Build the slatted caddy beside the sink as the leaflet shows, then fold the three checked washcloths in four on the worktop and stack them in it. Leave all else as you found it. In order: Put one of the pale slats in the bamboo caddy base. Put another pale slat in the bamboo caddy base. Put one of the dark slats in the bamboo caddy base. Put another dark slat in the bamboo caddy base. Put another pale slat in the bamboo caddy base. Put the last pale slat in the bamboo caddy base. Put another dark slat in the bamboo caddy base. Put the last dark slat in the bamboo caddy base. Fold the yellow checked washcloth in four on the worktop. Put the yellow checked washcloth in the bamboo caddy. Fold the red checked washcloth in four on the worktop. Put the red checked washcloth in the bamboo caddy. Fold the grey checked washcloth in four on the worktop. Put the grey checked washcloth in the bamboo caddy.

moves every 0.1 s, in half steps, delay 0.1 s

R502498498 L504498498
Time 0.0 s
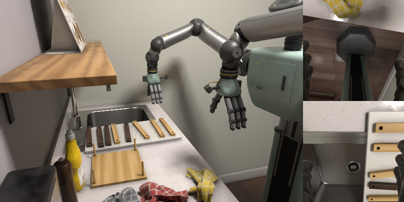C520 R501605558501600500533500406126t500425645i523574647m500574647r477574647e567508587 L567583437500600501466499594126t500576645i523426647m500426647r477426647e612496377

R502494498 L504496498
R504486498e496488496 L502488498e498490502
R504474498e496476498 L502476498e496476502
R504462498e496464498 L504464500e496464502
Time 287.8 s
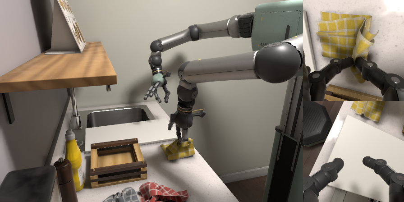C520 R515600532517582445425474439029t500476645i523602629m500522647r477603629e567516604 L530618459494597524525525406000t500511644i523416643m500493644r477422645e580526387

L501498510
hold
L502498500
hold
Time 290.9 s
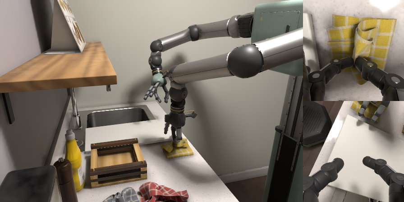C520 R515601533517582445425474439029t500476645i523602629m500522647r477603629e567516604 L527628473498600508525508404000t500511644i523416643m500493644r477422645e572529413

L502500502
L502500500500500500500
hold
L504498498
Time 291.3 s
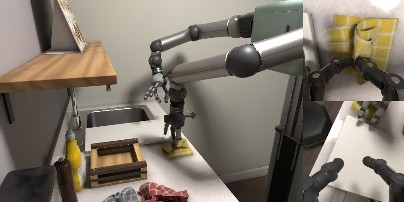C520 R515600532517582445425474438029t500476645i523602629m500522647r477603629e567516604 L527629474498600507525507403000t500511644i523416643m500493644r477422645e572529416

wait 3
Lt500476487m500533478
Lt500485492i500492495m500522487r500494497
Lt500504499i500486490m500499498r500484491
L502498500t500517501i500488491m500481502r500482489
Lt500520501i500487489m500477502r500487491
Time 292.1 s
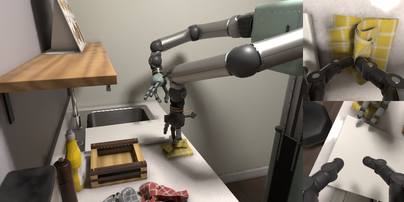C520 R515600532517582445425474439029t500476645i523602629m500522647r477603629e567516604 L527629474498600507525507403000t500511643i523410640m500493644r477416642e572529416

Lt500517502i500490491r500489492
L504498498t500508501i500490492m500491501
Lr500495496
Li500496496
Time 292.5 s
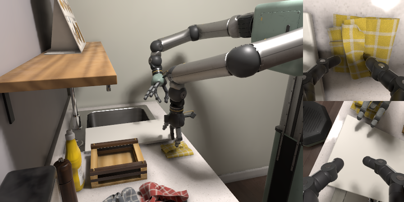C520 R515600532517582445425474439029t500476645i523602629m500522647r477603629e567516604 L527629474498600507525507403039t500529645i523401633m500472646r477399630e572529416

Li500499499
L502496500m500501500r500498498
L502492500
L502486500
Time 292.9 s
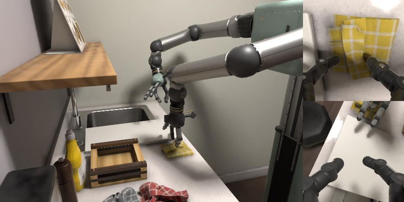C520 R515600532517582445425474439029t500476645i523602629m500522647r477603629e567516604 L527628474498600507525507403040t500530645i523397629m500472647r477399631e572529416

L502480500
L502474500e493478505
L504470498e494476501
L504468500e496484502
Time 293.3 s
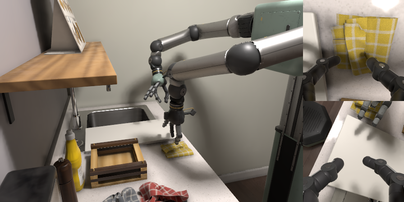C520 R515600532517582445425474439029t500476645i523602629m500522647r477603629e567516604 L526625475498600507525507403039t500530645i523397629m500472647r477399631e572526416

L504470498
L505472492
L505478484
L506484478
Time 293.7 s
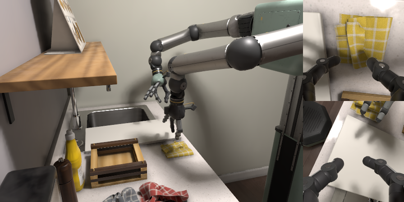C520 R515600532517582445425474439029t500476645i523602629m500522647r477603629e567516603 L527618474498600507525507403039t500530645i523397629m500472647r477399631e571523414

L508488475
L509490471
L509492471498500500500
L510492473e499482486
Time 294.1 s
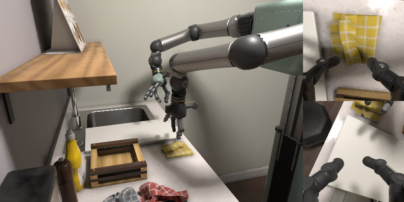C520 R515600532517582445425474438029t500476645i523602629m500522647r477603629e567516603 L528616469498600507525507403039t500530645i523397629m500472647r477399631e572522408

L508494479e499478488
L505496486e501486492
L505498492e500496500
Le500498504
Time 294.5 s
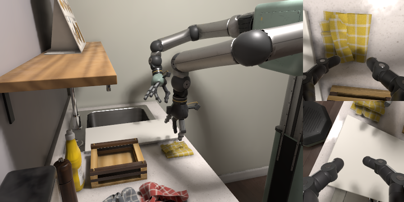C520 R515600532517582445425474439029t500476645i523602629m500522647r477603629e567516604 L529615465498600506525507403039t500530645i523397629m500472647r477399631e572518405

hold
hold
L502500500504500500500
L500504500506500501500
L498508498510500503500
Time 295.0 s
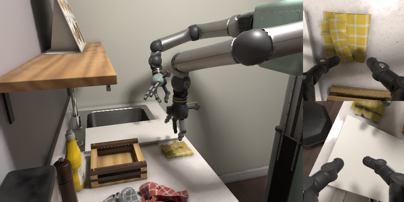C520 R515601533517582445425474439029t500476645i523602629m500522647r477603629e567516603 L528615465498600508525508404039t500530645i523397629m500472647r477399631e572519404

L496512500514500503500
L494516499518500506500
L492518499520500506500
L492518501522500506500
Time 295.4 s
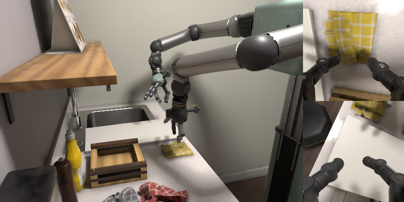C520 R515600532517582445425474439029t500476645i523602629m500522647r477603629e567516603 L526618465495598518525519405039t500530645i523397629m500472647r477399631e575523397

L492518503522500506500
L494516501518500504500
L496514502516500503500
L498510502512500503500
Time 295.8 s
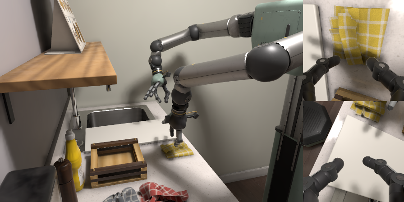C520 R515600532517582445425474438029t500476645i523602629m500522647r477603629e567516603 L524622466492595530524531408039t500530645i523397629m500472647r477399631e578527393

L498506500508498503500
hold
hold
hold
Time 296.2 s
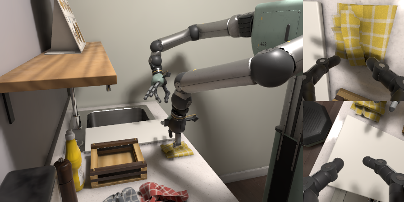C520 R515600532517582445425474439029t500476645i523602629m500522647r477603629e567516604 L523624466491593536524537410039t500530645i523397629m500472647r477399631e580529391

L504502500
L504506502
L502512504
L501518506500502502500
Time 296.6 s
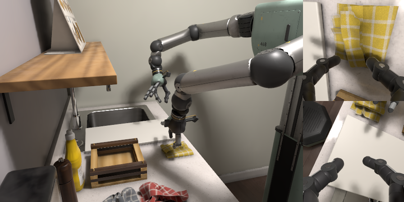C520 R515600532517582445425474439029t500476645i523602629m500522647r477603629e567516603 L523625467491593536524537410039t500530645i523397629m500472647r477399631e580530391

L501520506
L501520506
L501518508
L501516510
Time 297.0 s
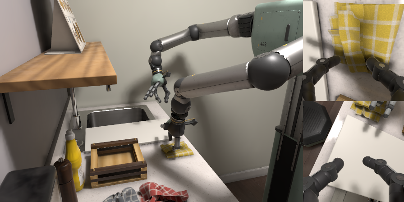C520 R515600532517582445425474439029t500476645i523602629m500522647r477603629e567516603 L523630469490593536523537410039t500530645i523397629m500472647r477399631e579532394

L497508512
L499504516
L498500518
L498498518
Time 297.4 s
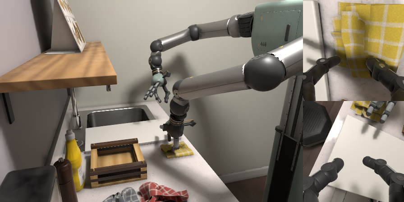C520 R515600532517582445425474438029t500476645i523602629m500522647r477603629e567516603 L522632472490593536523537410039t500530645i523397629m500472647r477399631e579534397

L496498520
L496498520
L498498522
L498496522
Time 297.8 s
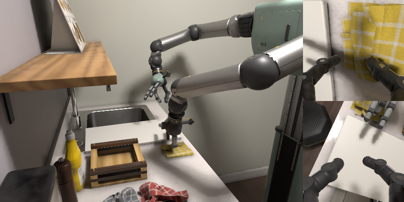C520 R515600532517582445425474439029t500476645i523602629m500522647r477603629e567516603 L521632477490593536523537410039t500530645i523397629m500472647r477399631e577535403

L498496522
L496496524
L496496524e491494529
L496494524
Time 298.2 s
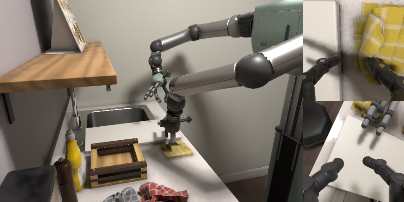C520 R515601532517582445425474438029t500476645i523602629m500522647r477603629e567516603 L520631483491593536523537410039t500530645i523397629m500472647r477399631e575534408

L496490522
L498484520
L499478514
L501476508
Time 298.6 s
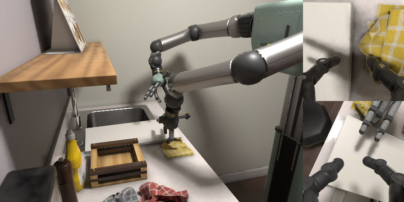C520 R515600533517582445425474439029t500476645i523602629m500522647r477603629e567516604 L518629487490593536523537410039t500530645i523397629m500472647r477399631e574533411

L506476497496500500500
L512478483492500499500
L515480471488500497500
L519484466486500497500
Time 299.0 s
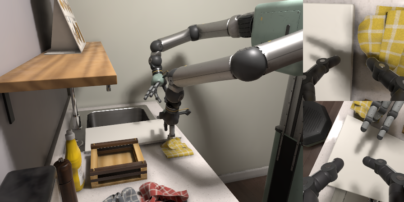C520 R515600532517582445425474439029t500476645i523602629m500522647r477603629e567516604 L519625485491594532523534409039t500530645i523397629m500472647r477399631e574531410

L519484462486500497500
L520484460486500495500
L519488462486500495500
L521492462486500497500
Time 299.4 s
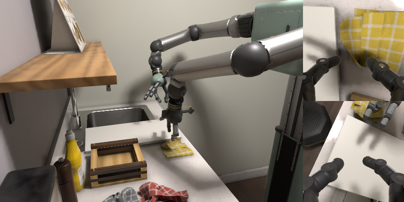C520 R515600532517582445425474439029t500476645i523602629m500522647r477603629e567516604 L523622477494597523524524406039t500530645i523397629m500472647r477399631e573527408

L520494460486500497500
L518496457486500497500
L520498460486500497500e498486498
L519498464488500497500e498488498
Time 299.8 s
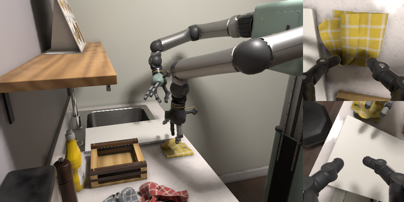C520 R515600532517582445425474439029t500476645i523602629m500522647r477603629e567516604 L527621469496599513525513404039t500530645i523397629m500472647r477399631e573524405

L514498473492500497500e498490500
L510500481494500497500
hold
L504498496
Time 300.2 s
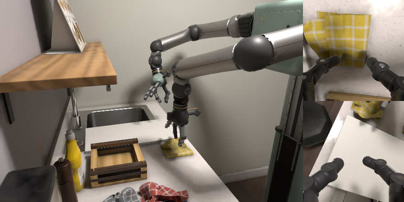C520 R515600532517582445425474438029t500476645i523602629m500522647r477603629e567516604 L529621463498600507525507403039t500530645i523397629m500472647r477399631e573522404

hold
hold
L504502498t500498500m500502500r500498498
L504506496t500497499m500504499
L505514494500498500500t500491498i500504503m500513497r500501500
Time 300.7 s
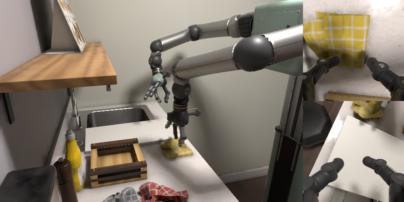C520 R515600532517582445425474439029t500476645i523602629m500522647r477603629e567516604 L529622463498600507525507403038t500529645i523397629m500473646r477399631e573522404

L505520492t500499500i500501500m500501500r500498498
L507526491t500494499i500502501m500508498r500499499
L507528491502498502500t500502501i500497498m500495502r500496496
L507528493i500498499
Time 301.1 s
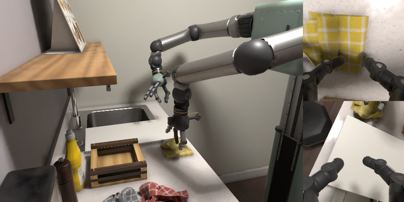C520 R515600532517582445425474439029t500476645i523602629m500522647r477603629e567516604 L530627462498600507526507404025t500524644i523400630m500481645r477402633e573525404

L507524493500498500500
L504522496
L504520498m500499500
L504518498r500496496
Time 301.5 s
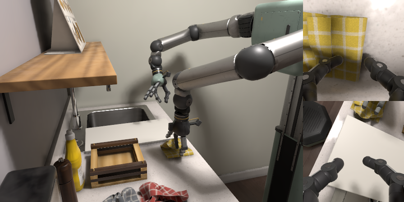C520 R515600532517582445425474438029t500476645i523602629m500522647r477603629e567516604 L530632461498600507527508404033t500526645i523398629m500476647r477402633e574528404

L502514498r500494494
L502510498
L502508498
Lr500496496
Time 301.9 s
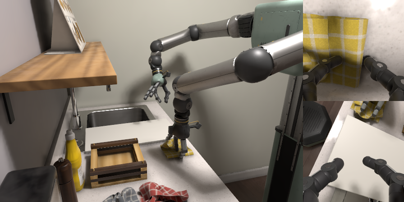C520 R515600532517582445425474439029t500476645i523602629m500522647r477603629e567516604 L530636461498600507527507404033t500526645i523398629m500475647r477401632e575530405

L504502498
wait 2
Lt500497500m500504500
Lt500495500m500505500r500496496
Lm500505500
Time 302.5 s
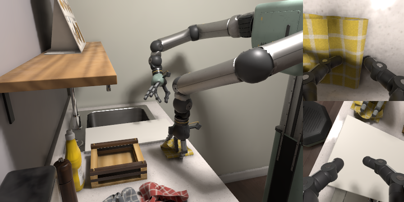C520 R515600532517582445425474439029t500476645i523602629m500522647r477603629e567516603 L530636461498600507527507404031t500525645i523398629m500477647r477401633e575531405

Lt500495500m500506500
Lt500495500m500505500
Lt500495500m500506500
Lt500495500m500506500
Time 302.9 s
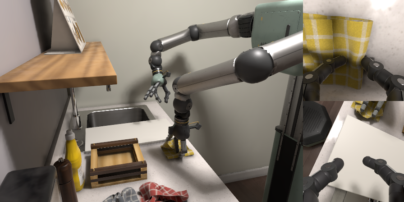C520 R515600532517582445425474439029t500476645i523602629m500522647r477603629e567516603 L530636461498600507527508404020t500520645i523398629m500482647r477402633e575531405

Lt500495500m500506500
Lt500495500m500506500
Lt500495500m500507499
Lt500495500m500507499
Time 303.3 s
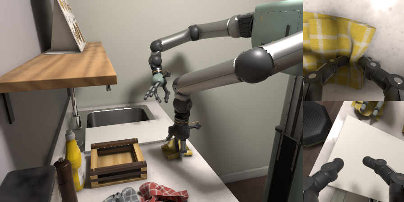C520 R515600532517582445425474439029t500476645i523602629m500522647r477603629e567516604 L530636461498600507527508404012t500516645i523398629m500486647r477402633e575531405

Lt500494500m500507499
Lt500494500m500506500
Lt500494499m500501499
Lt500493499
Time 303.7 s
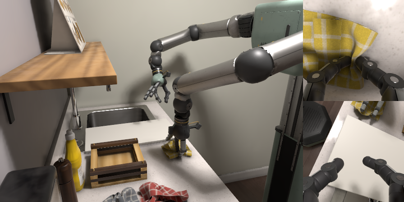C520 R515600532517582445425474439029t500476645i523602629m500522647r477603629e567516603 L530636461498600507527508404003t500511646i523398629m500490647r477402633e575531405

Lt500493499m500500499
Lt500494499
Lt500494497m500507497r500496496
Lt500484492i500502502m500523489r500498499
L502502500t500476485i500506505m500536478r500501501
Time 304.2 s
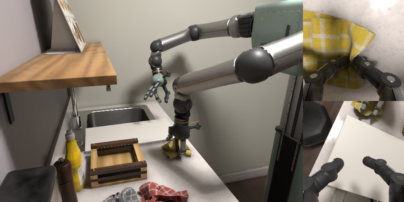C520 R515600532517582445425474438029t500476645i523602629m500522647r477603629e567516603 L530636461498600507527508404002t500508646i523398629m500488647r477402633e575531405

Lt500473482i500507505m500540473r500505504
Li500506505m500539474r500507505
Li500506505r500507505
Lt500473483i500507505r500505503
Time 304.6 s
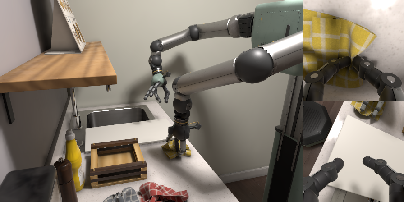C520 R515600532517582445425474438029t500476645i523602629m500522647r477603629e567516603 L530636461498600507527508404000t500507645i523404635m500489646r477406636e575531405

Lr500506504
Lr500506504
Li500505503r500506503
L504500498i500505503r500503502
